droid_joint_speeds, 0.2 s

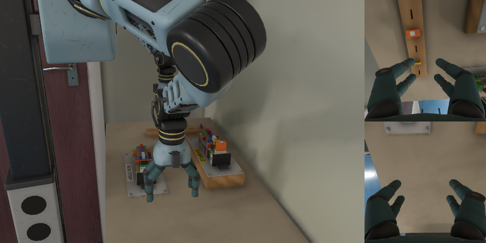R joints 66 70 -127 138 -146 62 -86, 206 -230 97, 0 0 -100, 99 -15 0, 92, tips 19 -54 131, 19 54 131, -19 54 131, -19 -53 131. L joints 76 60 -120 114 -117 56 -40, 348 251 93, -1 -1 -100, -24 -97 1, 39, tips 18 28 131, 19 -28 131, -19 -27 131, -19 27 131. Torso joints 857. Base. Camera -5 -832 542, 34 86 -39, 94 -35 3

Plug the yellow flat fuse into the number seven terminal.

[0.00, 0.00, 0.00, 0.00, 0.00, 0.00, 0.00, 0.18, 0.000, 0.000, 0.000, 0.000, 0.000, 0.000, 0.000, 0.000, 0.000, 0.000, 0.000, 0.000, -0.18, -0.09, 0.01, -0.36, 0.04, -0.22, -0.03, 0.65, 0.000, 0.000, 0.000, 0.000, 0.000, 0.000, 0.000, 0.000, 0.000, 0.000, 0.000, 0.000, 0.000, 0.000, 0.000, 0.00]
